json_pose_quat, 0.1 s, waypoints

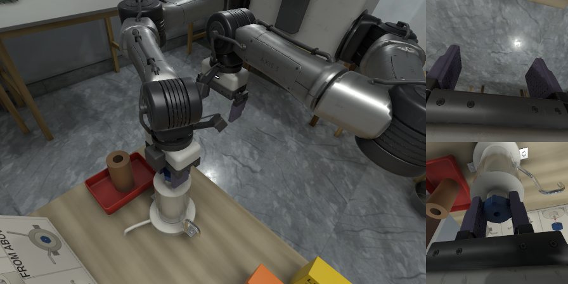R 574 64 183, 0 0 -100, 5 100 0, 35. L 382 13 229, 0 0 -100, 0 -100 0, 94. Camera 761 278 581, -57 -39 -72, -66 74 12
{"right": {"position": [0.574, 0.064, 0.183], "rotation": [0.000, 0.025, 1.000, 0.002], "gripper": 0.035}, "left": {"position": [0.382, 0.013, 0.229], "rotation": [0.001, 1.000, 0.000, 0.002], "gripper": 0.094}}

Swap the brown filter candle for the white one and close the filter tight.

{"right": {"position": [0.575, 0.064, 0.184], "rotation": [0.000, 0.358, 0.934, 0.000], "gripper": 0.000}, "left": {"position": [0.383, 0.013, 0.229], "rotation": [0.000, 1.000, 0.000, 0.000]}}
